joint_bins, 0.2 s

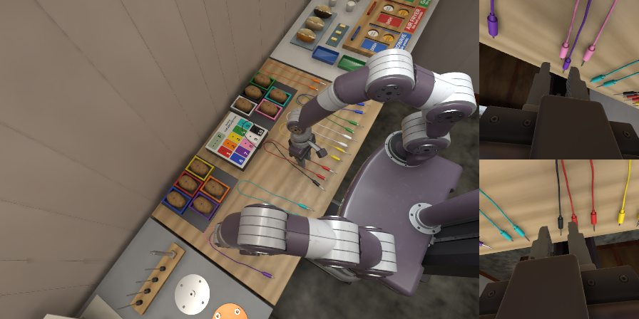R joints -24 12 42 95 14 43 17, 329 -31 119, -24 7 -97, -8 -100 -5, 26. L joints 26 44 9 109 2 50 1, 298 298 75, -46 -24 -86, 48 -88 0, 26. Torso joints 767. Base. Camera 247 344 1017, 30 -26 -92, -83 -54 -12

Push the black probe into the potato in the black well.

127 142 130 123 142 140 130 69 128 128 128 128 128 128 128 69 128 128 128 128
